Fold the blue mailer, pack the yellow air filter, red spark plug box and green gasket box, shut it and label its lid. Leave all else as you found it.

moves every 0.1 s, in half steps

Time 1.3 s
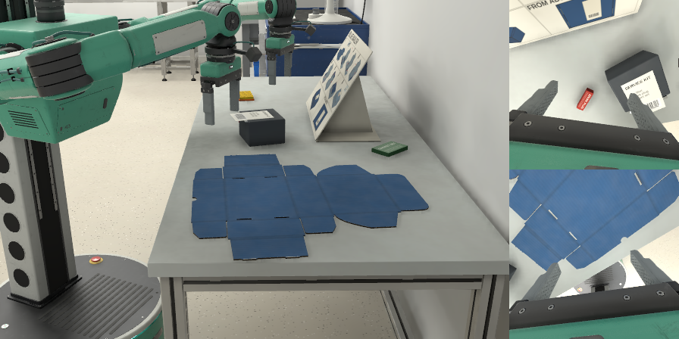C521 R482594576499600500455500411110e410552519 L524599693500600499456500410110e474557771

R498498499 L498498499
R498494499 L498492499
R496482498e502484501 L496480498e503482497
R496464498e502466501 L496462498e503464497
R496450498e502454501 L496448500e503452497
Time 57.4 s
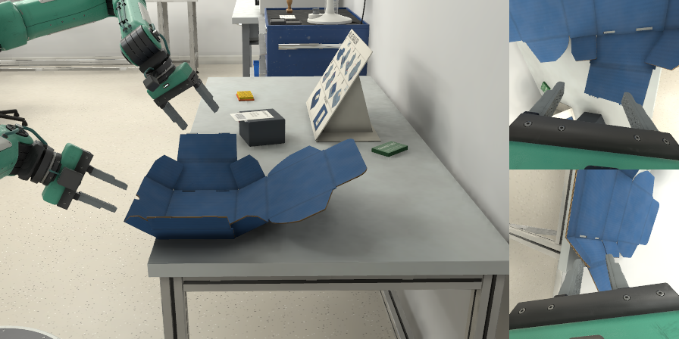C521 R434615510582554518547418533036e392566410 L471598589554584509418549529090e412534670

R485536581523544502500e600598628 L555522470485462559500
R489538578523542497500e577596631 L555522470481470562500
R490536577521536496500 L556524468479476561500
R491530564514522498500 L556522468483486543500
R494522548 L551520470490494522500
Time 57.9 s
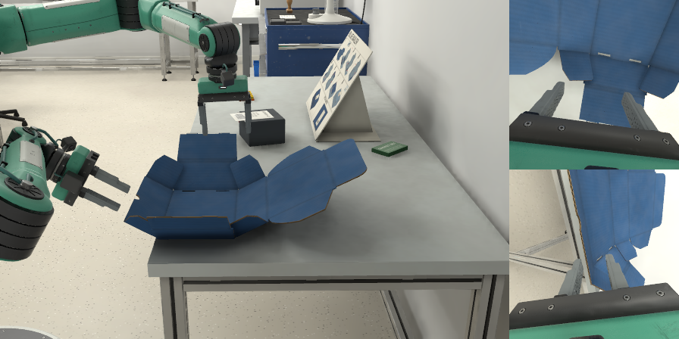C521 R432625530585552500552415500036e410590442 L487605581503600502400503501090e425542650

R496510524501502498500 L530510483495498506500
R496502509
L499498502
hold
hold
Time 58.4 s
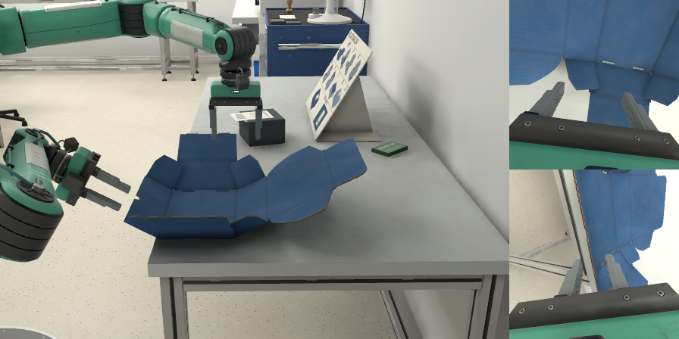C521 R431626534586552500552414500036e411592446 L491606579500600500400500500090e426544646

hold
L500498500
R501500498
hold
hold
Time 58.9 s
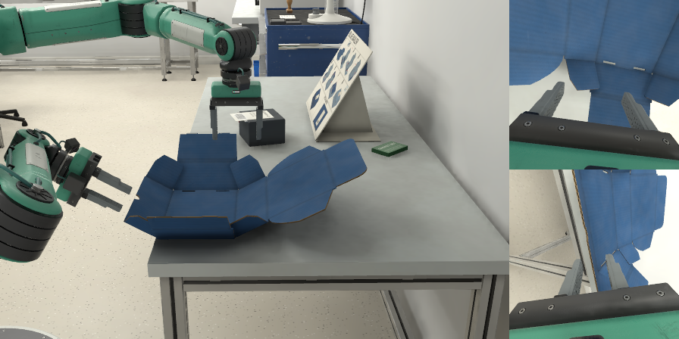C521 R432626533586552500552414500036e411592446 L491607579500600500400500500090e427544646

hold
R513508501501500498500 L504514502e505504489
R529520504500502496500 L509532504500502500500
R542528504500502496500 L512546508
R544528504501502494500 L512548508500502500500
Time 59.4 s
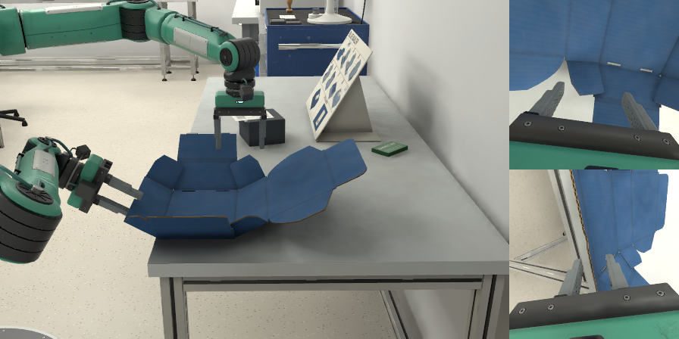C521 R439631534587549499549413499036e410593446 L494614580500600500400500501090e427546645

R536524503e503498503 L510540507
R524518504500500496500 L507528503
R513508501 L503514503
hold
hold
R497498501
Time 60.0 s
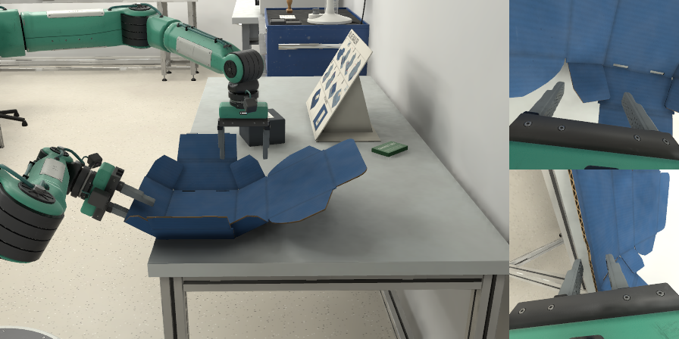C521 R443634535588547498547412499036e411593446 L495619581500600500400500502090e428550643

L498498499
hold
hold
R497498501
hold
R497498501
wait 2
R498498499500502500464
hold
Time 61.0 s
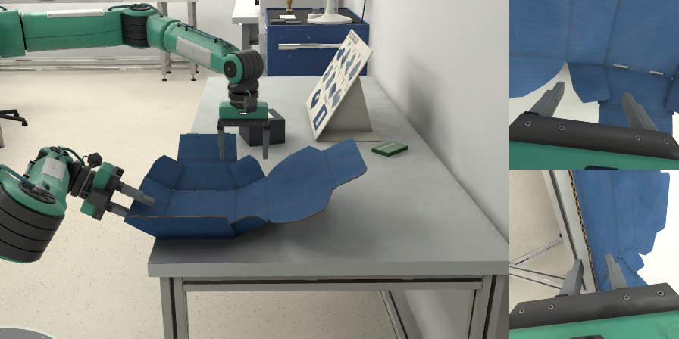C521 R443634535588547498547412499024e411593446 L495619581500600500400500502090e428550643

R499500502500500500500
hold
hold
hold
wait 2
R503496499500500509500
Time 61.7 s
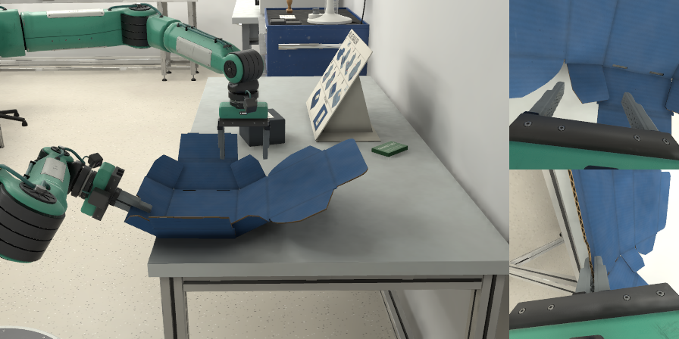C521 R443634535588547498547412499003e411593447 L495619581500600500400500502090e428550643

R505490498501500527500
R507486499501500542500
R509486500502500549500e508464486
R512488499501500551500
R512488499500500553500
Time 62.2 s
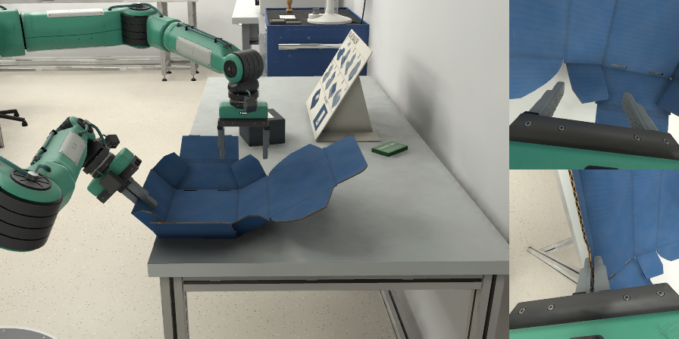C521 R446632535566575498575434498003e413586444 L495619581500600500400500502090e428550643

R512492499500500553500
R513492499500500553500
R513494499500500553500
R513494499500500555500
R512496499499502550500
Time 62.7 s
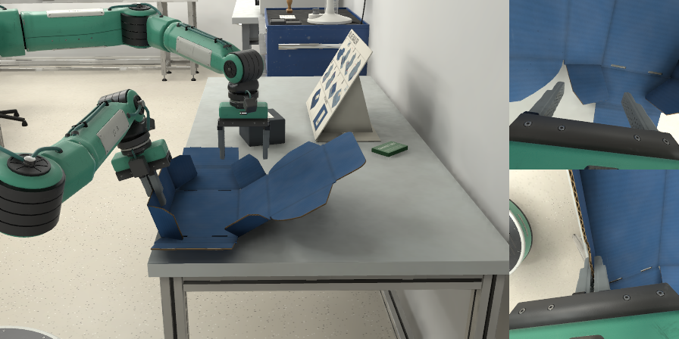C521 R450630535524597500597476498003e415581445 L495619581500600500400500502090e428550643

R511498500500502544500
R506500501499500530500
R503500499500500515500
hold
R496500498
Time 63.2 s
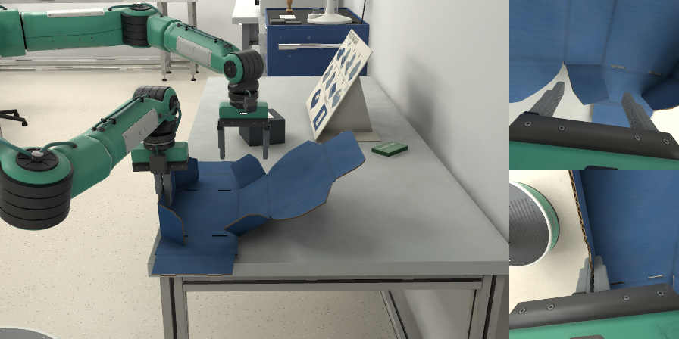C521 R452630535502600501600498498003e417581449 L495619581500600500400500502090e428550643

hold
L490502502
L474508508500502500500
L461504509
Re501502503 L455490506e490488526
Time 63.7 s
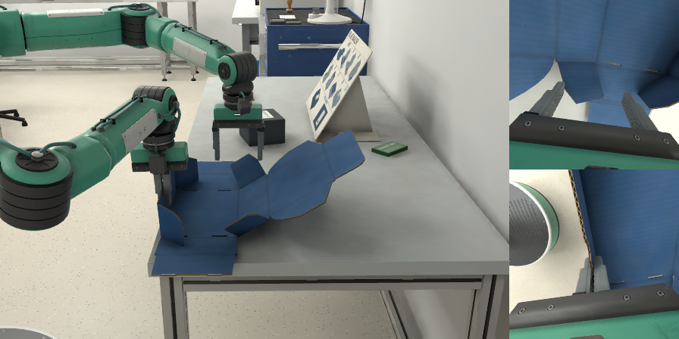C521 R452630535502600501600498498003e417581449 L491620582500600500400500503091e426550647

L451482502
L449486501
L446492502
L446500502
L453506501
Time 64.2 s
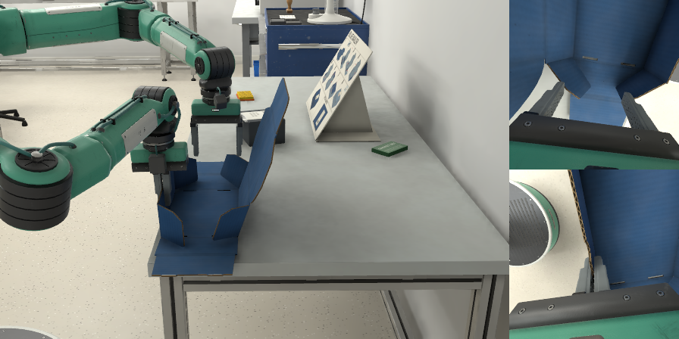C521 R452630535502600501600498498003e417581449 L478618582501600500400501503091e423548656

L464514501
L476514500
L487512501
hold
hold
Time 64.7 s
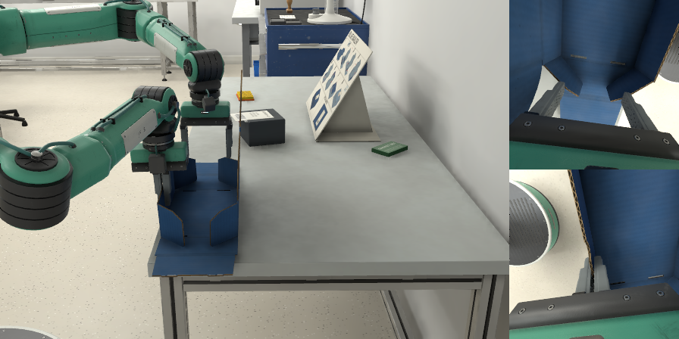C521 R452630535502600500600498498003e417581449 L474619582501600499400501503090e421548658

R500498500499502502540
R498496499499502502540 L496506500
R497494501500500500540 L498504499e502498495
R498494499500500500521 L498502499
R497490497
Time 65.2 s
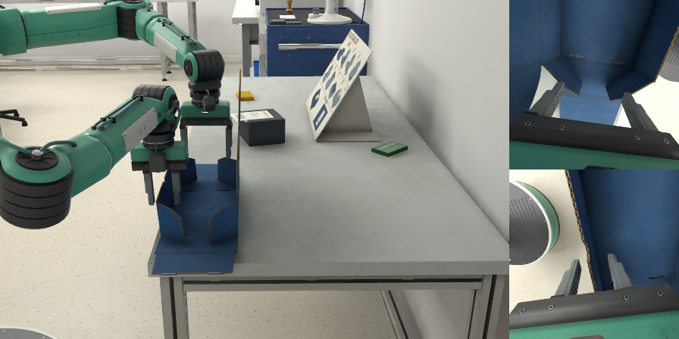C521 R452629535502600500600498498043e417580449 L473619583500600499400500503091e421547658

R498474490 L498504499
R497456481 L498508499
R499436473e500464476 L498510499
R501430463503500499500
R521448439513500499500
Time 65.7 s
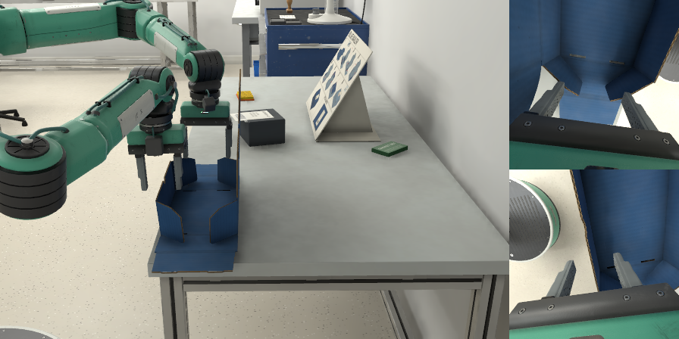C521 R452619530502600500600498497060e417574444 L473619583500600500400500503091e421547658

R540476415525500503500
R553494401531500503500
R556502400532500501500
R555518406531502494500
R550538417529504489500
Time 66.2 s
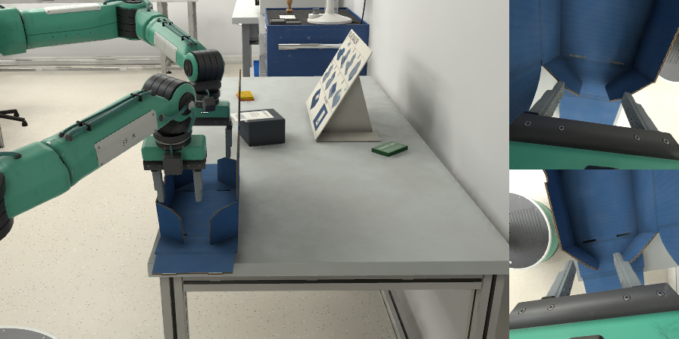C521 R465615506502596526600499497060e402576423 L473619583500600500400500503090e421547658

R537560451518504484500e455530464 L498510499
R525568494508506482500e476530489
R512550541499504487500
R504524570494502493500
R498516587492500499500
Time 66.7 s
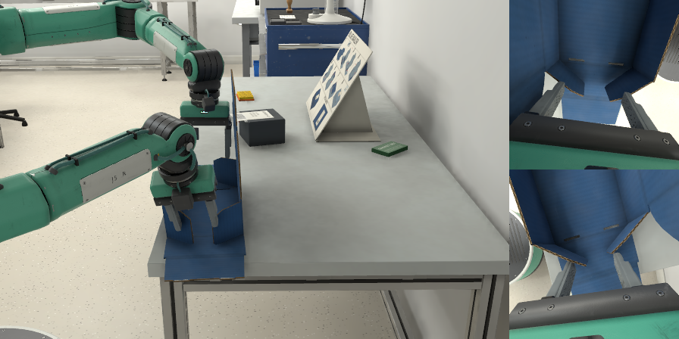C521 R471627505515593533599487493060e398583422 L473619582500600500400500503090e421547658

R499510590493500501500
R499498574494500499500
R500496555
R499498532
hold
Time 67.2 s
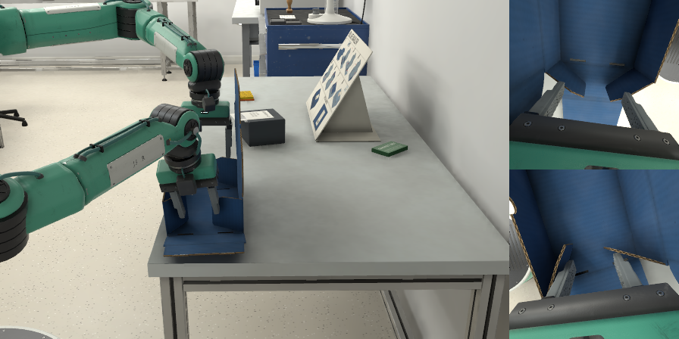C521 R471629521515595529599487493060e406585433 L473619583500600500400500502090e421547658

hold
hold
R498498510497500501540
R499498517496500500500
R498498523496500500500
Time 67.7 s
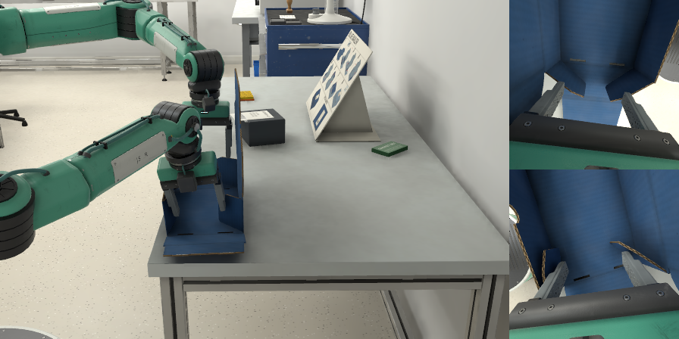C521 R471629524515595527599487493095e408585435 L473619582500600500400500503091e421547658

R500498515496500500500
R497496488501500503500
R498490451509498504500
R498484418520498505500e453496433
R497478400528496506500e439492420
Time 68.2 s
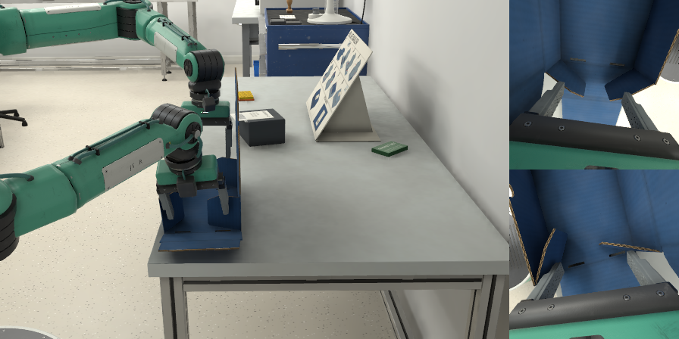C521 R471627516512594533599490494100e404584429 L473619583500600499400500503090e421547658

R496470391534496507500e430498420
R498464387541494507500
R497462385542494508500
R500468384541494507500
R505494386532496506500
